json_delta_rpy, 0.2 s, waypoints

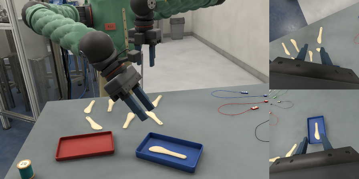R 1134 -112 120, 36 50 -79, 81 -58 0, 44. L 854 -27 161, 0 1 -100, 70 71 0, 42. Camera 1679 -265 430, -89 21 -40, 25 97 -5

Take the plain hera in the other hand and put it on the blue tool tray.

{"done": true}
